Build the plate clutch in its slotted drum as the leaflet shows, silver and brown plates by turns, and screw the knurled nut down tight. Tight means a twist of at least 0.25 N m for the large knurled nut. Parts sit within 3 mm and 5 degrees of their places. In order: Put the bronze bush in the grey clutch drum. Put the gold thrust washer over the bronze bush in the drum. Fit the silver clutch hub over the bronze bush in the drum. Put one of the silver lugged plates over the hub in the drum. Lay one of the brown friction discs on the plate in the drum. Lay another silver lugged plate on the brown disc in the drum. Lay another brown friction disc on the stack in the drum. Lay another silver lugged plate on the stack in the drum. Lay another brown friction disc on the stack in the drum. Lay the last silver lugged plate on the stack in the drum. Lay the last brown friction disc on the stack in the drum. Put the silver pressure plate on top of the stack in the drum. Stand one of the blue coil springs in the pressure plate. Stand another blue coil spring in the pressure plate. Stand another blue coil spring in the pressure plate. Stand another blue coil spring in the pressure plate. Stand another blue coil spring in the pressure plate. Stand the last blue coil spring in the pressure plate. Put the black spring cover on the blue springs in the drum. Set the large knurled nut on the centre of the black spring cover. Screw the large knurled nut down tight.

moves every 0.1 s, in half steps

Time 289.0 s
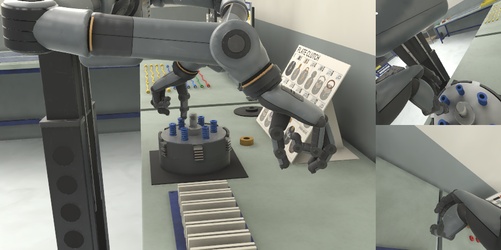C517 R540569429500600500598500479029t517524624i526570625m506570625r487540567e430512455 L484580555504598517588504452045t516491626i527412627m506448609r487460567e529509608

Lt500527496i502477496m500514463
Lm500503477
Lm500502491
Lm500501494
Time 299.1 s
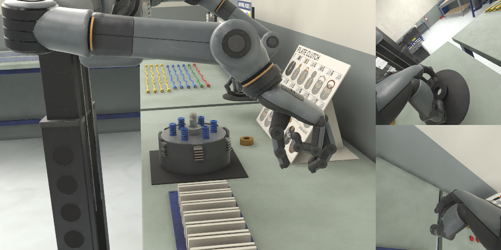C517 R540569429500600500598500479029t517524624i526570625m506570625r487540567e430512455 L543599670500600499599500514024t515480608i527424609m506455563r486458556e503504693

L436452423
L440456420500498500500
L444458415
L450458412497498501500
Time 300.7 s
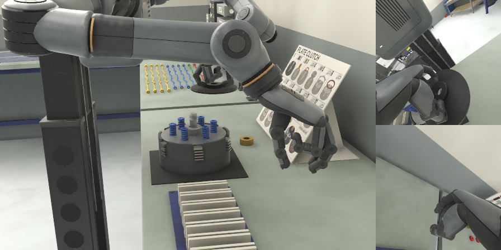C517 R540569429500600500598500479029t517524624i526570625m506570625r487540567e430513455 L514572587499600500599501515024t517481608i527424609m506455563r486458556e524500670

L464490400e538512421
L458492402499502502500e535514413
L455500405e530516410
Re500496500 L452506406e522518413
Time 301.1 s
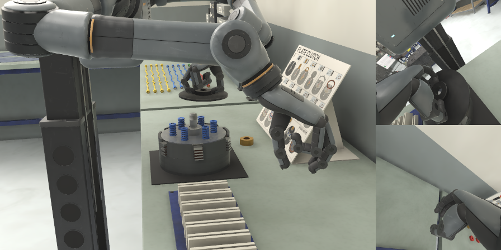C517 R540569429500600500598500479029t517524624i526570625m506570625r487540567e430513455 L505573566498600500599502514024t517481608i527424609m506455563r486458556e531504651

L457512421497500501500e513518422
L465520442497502501500
L479522469
L492508488
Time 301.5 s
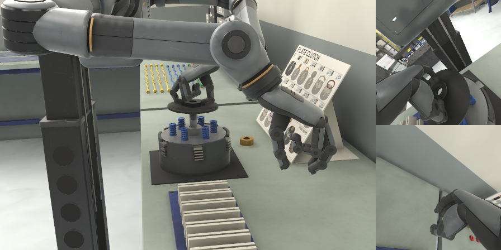C517 R540569429500600500598500479029t517524624i526570625m506570625r487540567e430512455 L499577555497600499599503513024t517481608i527424609m506455563r486458556e533508638

hold
hold
hold
hold
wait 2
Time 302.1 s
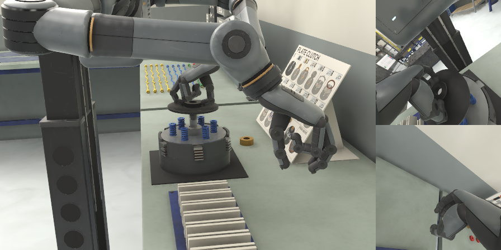C517 R540569429500600500598500479029t517524624i526570625m506570625r487540567e430512455 L499577555497600499599503513024t517481608i527424609m506455563r486458556e533508638

L499498502
L497500501502500496500
L498504499503500493500
L498506499
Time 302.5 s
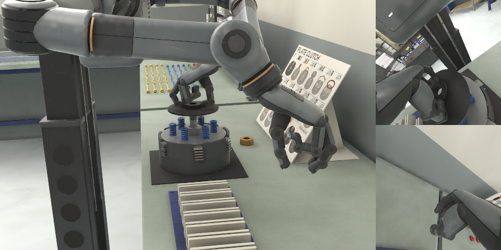C517 R540569429500600500598500479029t517524624i526570625m506570625r487540567e430512455 L499578555500600500599500513024t517481608i527424609m506455563r486458556e533507637

L498506499
L497506501
L499506502
L499506502
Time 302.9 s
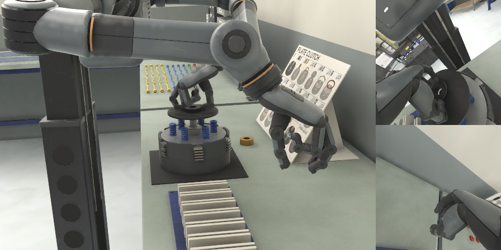C517 R540569429500600500598500479029t517524624i526570625m506570625r487540567e430512455 L499581555500600500599500513024t517481608i527424609m506455563r486458556e533508636

L499506502
L498506499
L498506499
L500506500
